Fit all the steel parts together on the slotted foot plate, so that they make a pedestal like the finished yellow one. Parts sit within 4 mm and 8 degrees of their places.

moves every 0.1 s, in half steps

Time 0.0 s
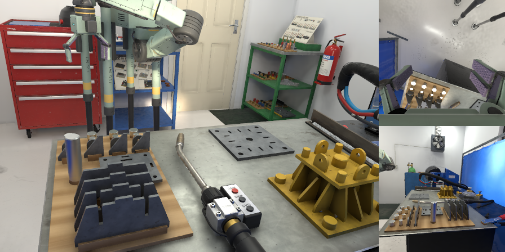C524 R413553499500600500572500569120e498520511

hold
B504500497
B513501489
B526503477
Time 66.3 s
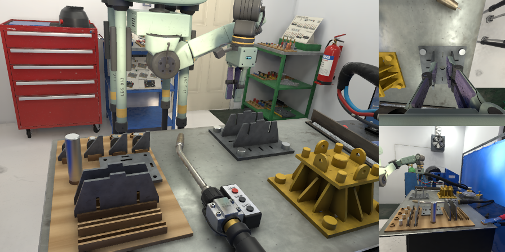C524 R537561456501600501464499593020e556517539

R421504413498500502500e515498390
R425502415e501486394
R423500415e501504384
R425500415e495506384
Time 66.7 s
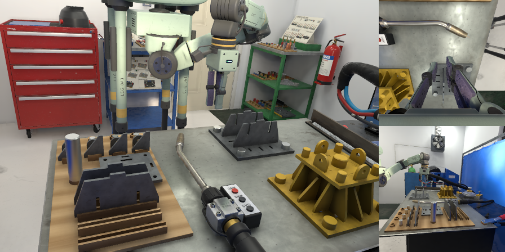C524 R521561438500600501464499593020e558516515

R423502413e481496386
R423502415e471490392
R423502415e471514386
R425502415e465518388
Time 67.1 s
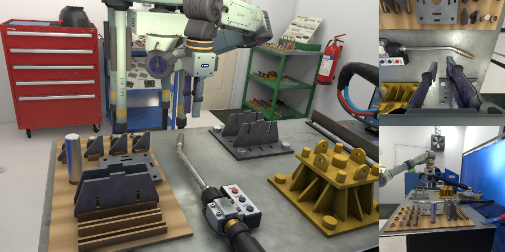C524 R503561418500600501464499593020e553516491

R427502415
R427500415
R425500415
R425502415
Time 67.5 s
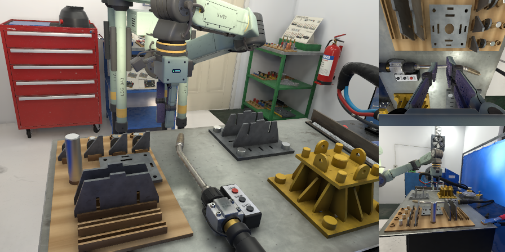C524 R487562400500600501464499593020e541517470

R425504415
R425506415
R433514423
R441520431
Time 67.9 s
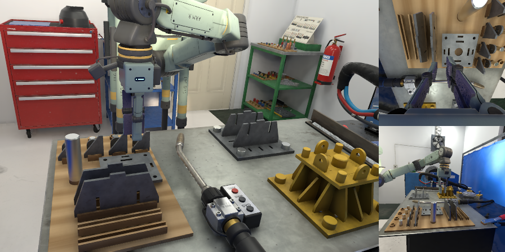C524 R472563383500600501464499593020e525518453

R457528447
R474534464
R488532480
R496526492
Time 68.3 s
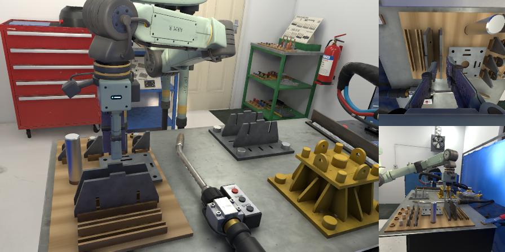C524 R465569375500600501464499593020e517522446

hold
hold
R500500500
hold
hold
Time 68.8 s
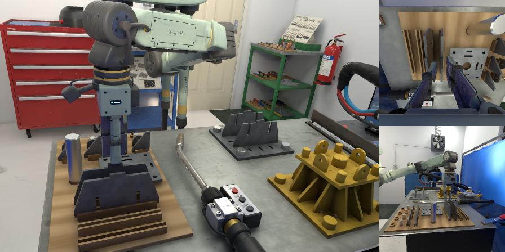C524 R465571375500600500464500593020e518523446

hold
R500508500
R500518500
R500534500
R500546500
